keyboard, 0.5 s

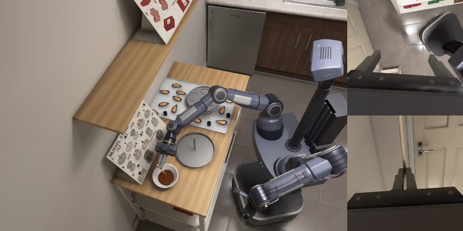R -199 1310 617, -34 21 -92, 94 0 -35, 5. L 228 1322 381, -7 100 5, 57 0 82, 110. Base. Camera 1503, -8 81 58, 100 10 0

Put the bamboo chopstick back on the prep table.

R> a1 s45 x5
